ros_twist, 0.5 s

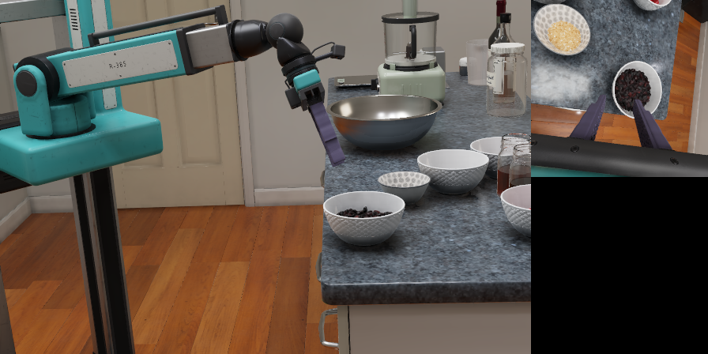R 718 248 139, 49 1 -87, 68 -63 37, 51. Camera 1770 -790 573, -74 60 -30, 65 76 -6

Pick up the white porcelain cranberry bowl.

twist: {linear: {x: -0.012, y: 0.027, z: -0.006}, angular: {x: 0.10, y: 0.04, z: -0.01}}
gripper: {position: 0.051}
